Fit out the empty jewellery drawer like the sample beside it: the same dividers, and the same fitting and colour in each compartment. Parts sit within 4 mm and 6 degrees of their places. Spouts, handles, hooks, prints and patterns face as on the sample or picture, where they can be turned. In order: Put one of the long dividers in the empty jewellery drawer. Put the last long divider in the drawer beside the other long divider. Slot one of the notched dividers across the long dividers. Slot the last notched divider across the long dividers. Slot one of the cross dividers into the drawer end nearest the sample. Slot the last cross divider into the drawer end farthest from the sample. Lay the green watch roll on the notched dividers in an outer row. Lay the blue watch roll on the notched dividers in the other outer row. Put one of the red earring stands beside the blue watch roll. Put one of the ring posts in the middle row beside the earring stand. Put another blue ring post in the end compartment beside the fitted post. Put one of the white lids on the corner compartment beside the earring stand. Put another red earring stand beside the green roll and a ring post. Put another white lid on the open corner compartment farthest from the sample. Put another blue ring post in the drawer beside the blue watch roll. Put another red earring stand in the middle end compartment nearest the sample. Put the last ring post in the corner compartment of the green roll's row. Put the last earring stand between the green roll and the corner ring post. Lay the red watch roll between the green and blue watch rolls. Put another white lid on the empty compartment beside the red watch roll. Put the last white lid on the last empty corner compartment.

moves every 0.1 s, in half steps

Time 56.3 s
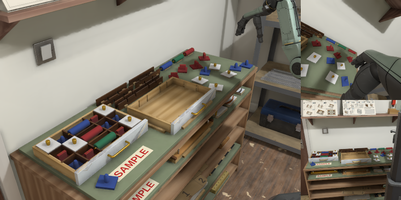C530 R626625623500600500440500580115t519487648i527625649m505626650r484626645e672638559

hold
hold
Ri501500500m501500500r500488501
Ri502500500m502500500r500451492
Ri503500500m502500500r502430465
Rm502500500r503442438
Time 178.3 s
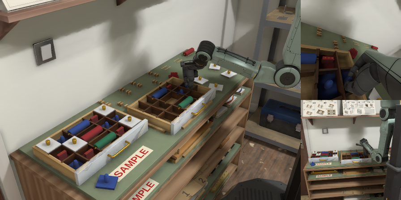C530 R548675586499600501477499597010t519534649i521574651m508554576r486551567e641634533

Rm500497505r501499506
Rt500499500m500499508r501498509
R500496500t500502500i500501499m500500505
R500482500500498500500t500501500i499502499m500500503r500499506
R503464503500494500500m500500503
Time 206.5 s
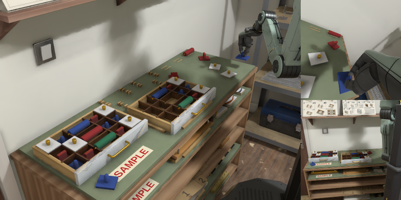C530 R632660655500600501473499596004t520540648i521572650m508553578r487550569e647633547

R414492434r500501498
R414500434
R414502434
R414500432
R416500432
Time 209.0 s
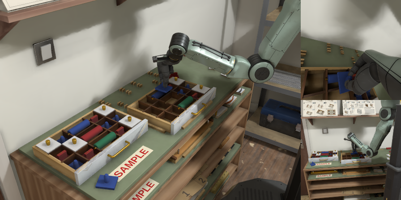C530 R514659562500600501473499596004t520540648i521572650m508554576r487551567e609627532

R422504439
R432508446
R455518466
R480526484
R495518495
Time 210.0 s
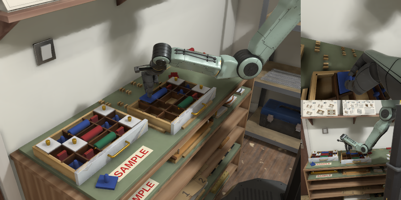C530 R499664550500600500473500596004t520540648i521572650m508554576r487551567e596621527

R502506501500504500500
R500508500
R500510500
R500512500
R500518500
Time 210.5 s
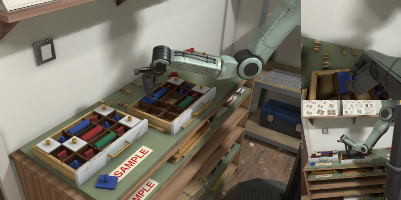C530 R499667550500600501475499597004t520540648i521572650m508554576r487551567e596621527

R500522500
R502524500
R500526500
R500522500
R500516500
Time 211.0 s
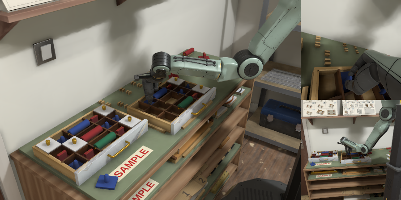C530 R499673550500600501475499597004t520540648i521572650m508554576r487551567e597621527

R500510500
R500506500t501505499i501495499r500501500
Rt500502500i500498500
Rt500499500i500501500r500499500
Rr500499500
Rt500499500i500501500
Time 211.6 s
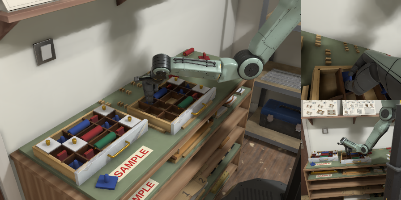C530 R499675550499600501475499597007t519538649i521574650m508554576r487551567e597621527

Ri500501500
Rt500497500i499503500
hold
Rm500500502r500499502
R500496500m500499506r500499506
R500480502m500499505r500499506
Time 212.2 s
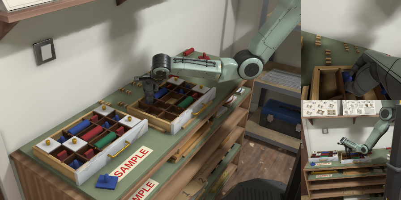C530 R499674550499600500475499597011t519535649i520577650m508553580r487549571e597621527

R503464505m500499508r500499507
R511450522500502500500m500500505r500499506
R520444542500504500500m500501505r500499505
R530456567500506500500m500500503r500500503
R538474583500506498500m500500503
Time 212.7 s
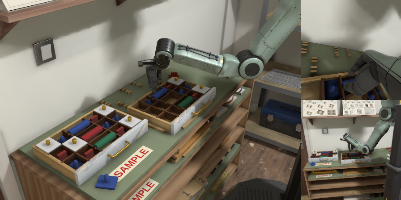C530 R504662561499600500478499598010t519535649i520577650m508552587r487548579e599622531

R540488589500506498500
R540498591500508500500m500500502
R542502591502508500500
R542500591502508500500
R540500591502508500500
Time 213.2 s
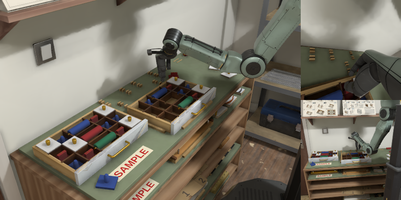C530 R516661587499600500485500599010t519535649i520577650m508552589r487548579e606625539

R540498589502508500500
R540500589500508500500
R540500591500506500500
R542500591502506500500
R541502587502506500500
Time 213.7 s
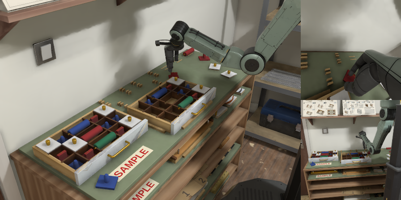C530 R527661612500600500491500600010t519535649i520577650m508552589r487548579e610626547

R538512581502506500500
R532524573502506500500
R521532546
R509532522
R504520507502502501500
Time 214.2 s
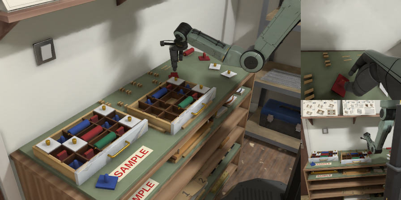C530 R533668626500600500495500600010t519535649i520577650m508552590r487548579e612625552

hold
R500500498500500500500
hold
R500502500
R501508498
